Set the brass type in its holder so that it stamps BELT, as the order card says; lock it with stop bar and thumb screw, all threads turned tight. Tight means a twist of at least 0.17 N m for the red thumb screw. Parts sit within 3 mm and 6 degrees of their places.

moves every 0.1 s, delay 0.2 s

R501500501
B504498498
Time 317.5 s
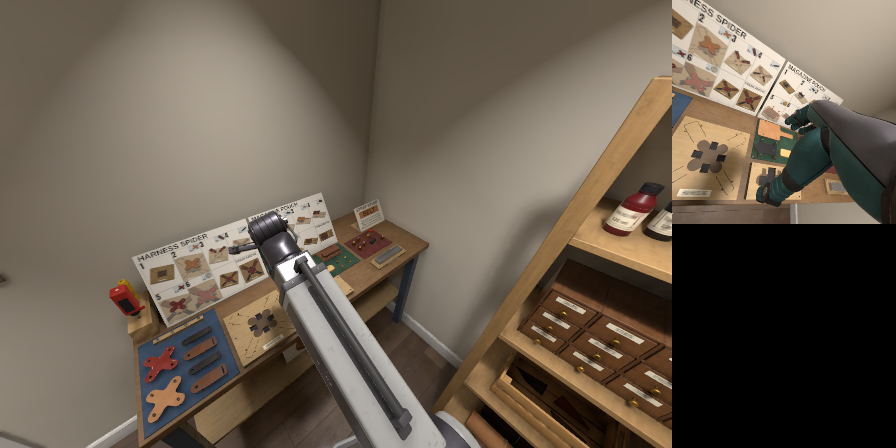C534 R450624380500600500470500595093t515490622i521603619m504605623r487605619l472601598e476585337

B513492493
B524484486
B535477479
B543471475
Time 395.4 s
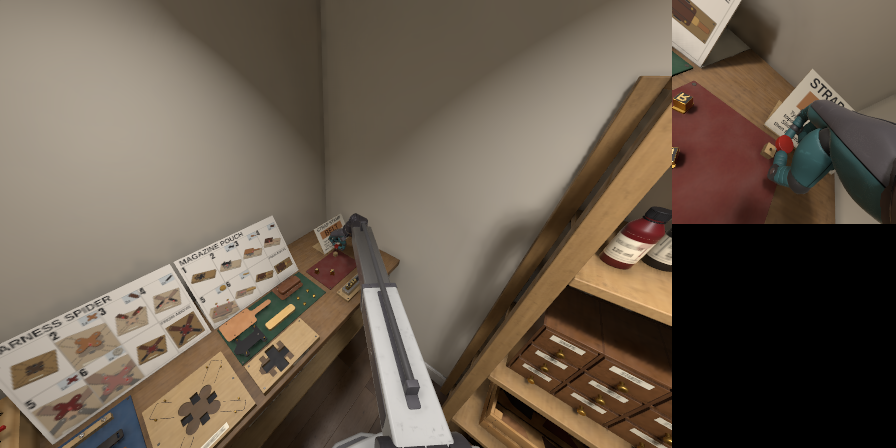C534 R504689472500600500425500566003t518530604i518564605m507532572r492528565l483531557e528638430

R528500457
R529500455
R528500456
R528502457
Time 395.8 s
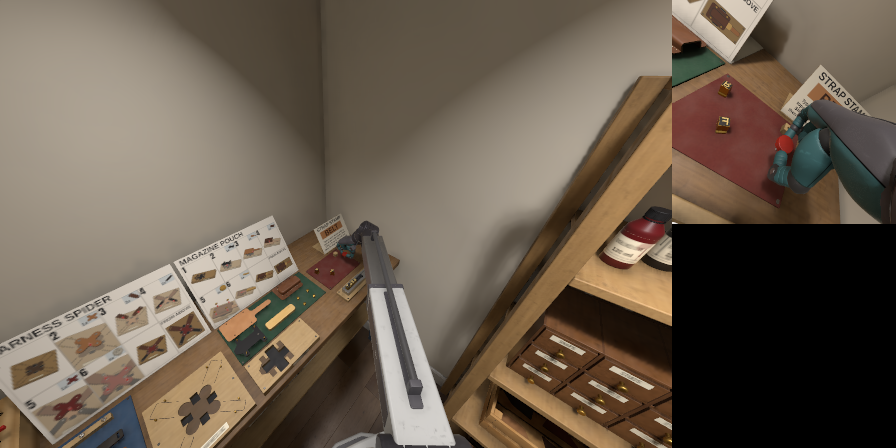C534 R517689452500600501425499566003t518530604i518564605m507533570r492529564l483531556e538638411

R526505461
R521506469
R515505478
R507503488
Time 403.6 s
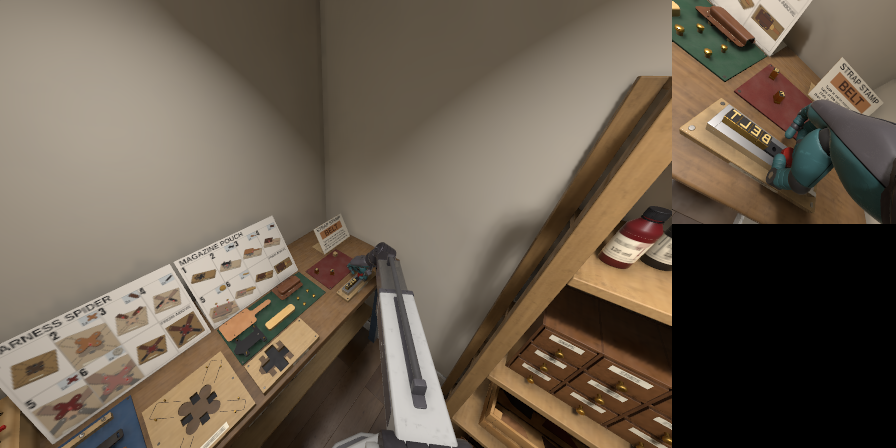C534 R527697430500600500425500566010t518527604i518568606m506536587r492531578l482532570e547644390

R515502511
R521502511t499499500
R514502509i500494499
R492501512i500493498
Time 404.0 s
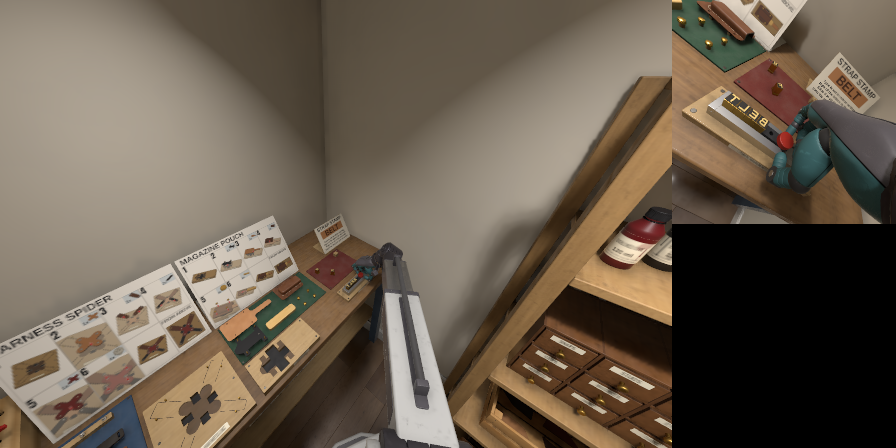C534 R534697432500600500425500566013t518527603i517573607m506536587r492531578l482532570e553644393

R477500510
R480500499i500500499
R486499490i500501500
R485498490
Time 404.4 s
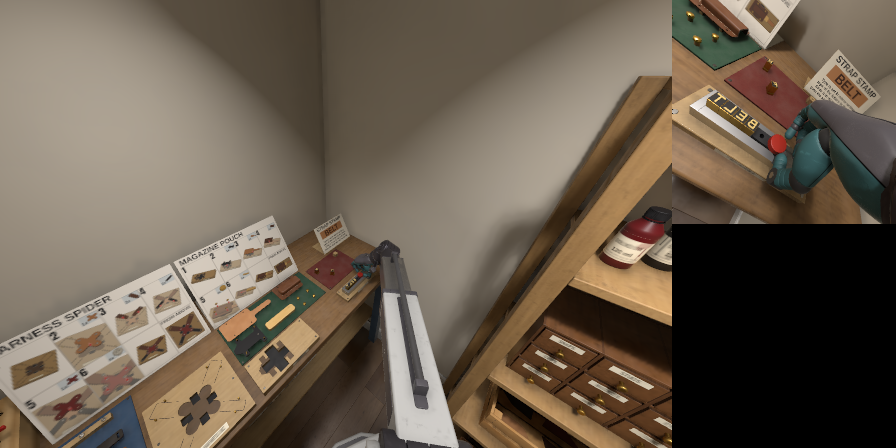C534 R528698434500600500425500566012t515525604i518568605m506536587r492531578l482532570e548645395

R489498491t504503499
R505500489
R518502492t501503499
R517502503t500501500
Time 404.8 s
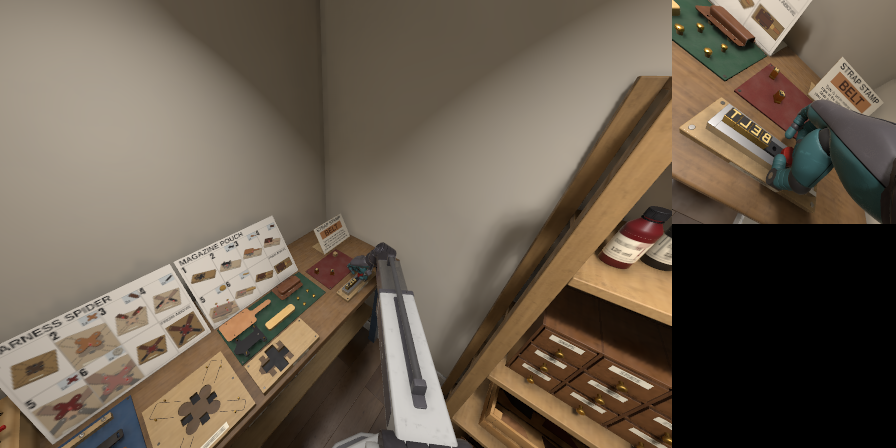C534 R527697430500600500425500566010t518527604i518568605m506536587r492531578l482532570e547644390

R515502511t499500500
R521502511t499499500
R514501509i500494499
R492500512i501493498
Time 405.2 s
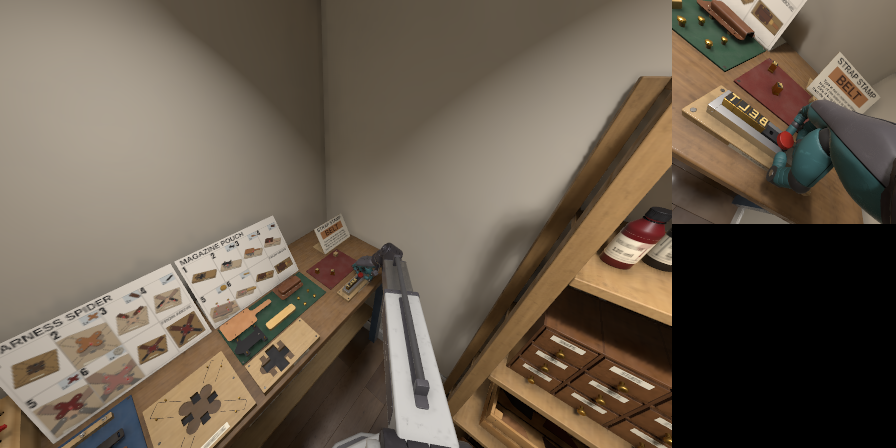C534 R534698432500600500425500566012t518528604i517573606m506536587r492531578l482532570e553645393

R476500510i500497499
R480500499i500500499
R487500490i500501500
R484498490
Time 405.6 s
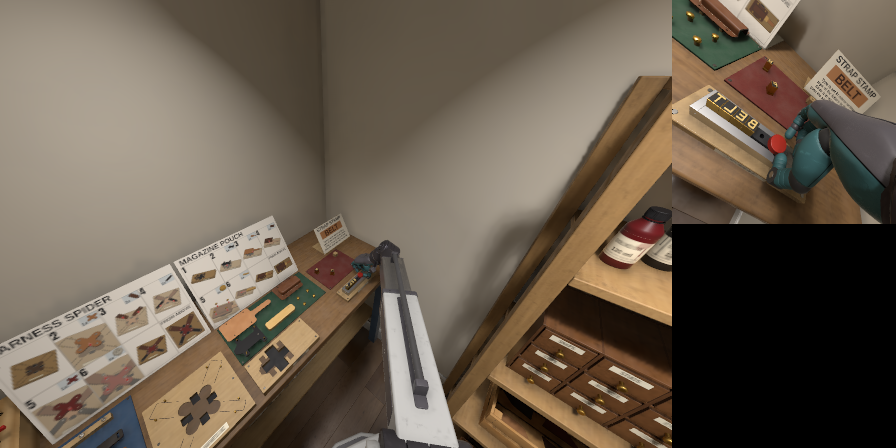C534 R529698435500600500425500566011t515526604i518567605m506536587r492531578l482532570e548645395

R488499494t504502500
R504501500t502504498
R516503503
hold
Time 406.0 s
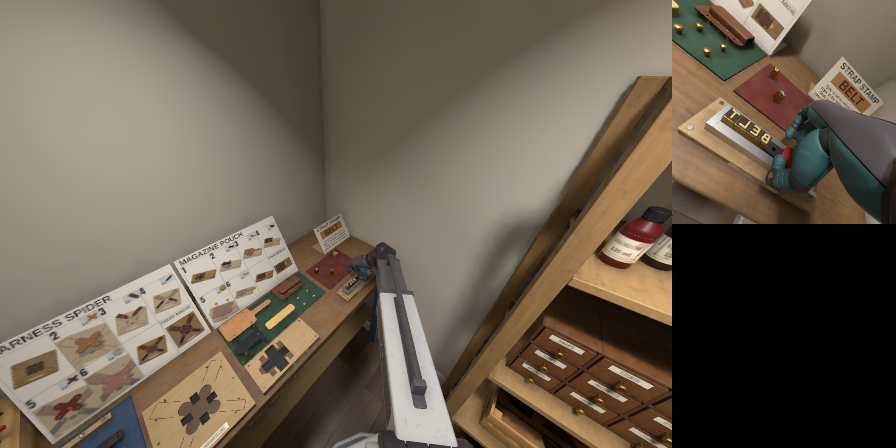C534 R528697432500600500425500566011t519526604i518568605m506536587r492531578l482532570e547644392

R504501501t499502499
Rt499500500
hold
R500500497t499499501
R501498489
